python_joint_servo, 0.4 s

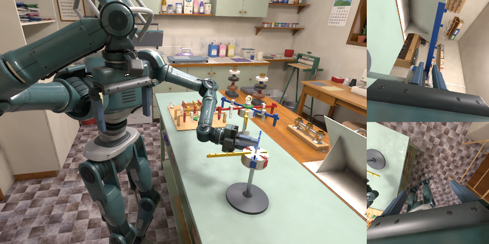R joints 144 71 -107 110 -60 116 -116, 331 -344 1290, -1 0 -100, -35 -94 0, 110. L joints 72 25 -105 97 -24 -79 20, 606 71 1060, 100 0 -1, 1 -1 100, 22. Torso joints 492. Base. Camera 636 -726 1511, -35 83 -44, 92 40 3
right.servo_j([2.514, 1.232, -1.874, 1.919, -1.054, 2.017, -2.025])
right.gripper.move(0.110)
left.servo_j([1.250, 0.434, -1.838, 1.696, -0.426, -1.372, 0.346])
left.gripper.move(0.022)
torso.move(0.492)
base.move(0.000, 0.000, 0.000)

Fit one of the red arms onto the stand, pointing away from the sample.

left.servo_j([1.254, 0.475, -1.827, 1.839, -0.420, -1.460, 0.290])
